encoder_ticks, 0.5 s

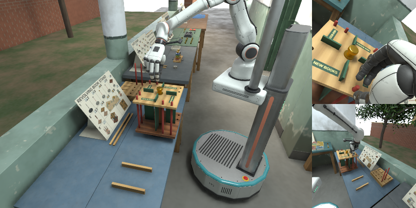R joints -38 21 101 35 60 -114, 419 473 306, -2 8 -100, -26 96 8, 23, tips 21 45 177, 34 89 178, 9 89 178, -14 57 94, -31 56 85. Torso joints 575. Base. Camera -262 1303 816, 54 -64 -55, -77 -63 -1
1613,2287,3200,2445,2733,750,23,21,45,177,34,89,178,9,89,178,-14,57,94,-31,56,85,575,0,0,2048

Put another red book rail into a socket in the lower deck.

1708,2327,3112,2388,2770,800,23,21,45,177,35,89,179,9,89,178,-14,57,94,-30,56,84,575,0,0,2048
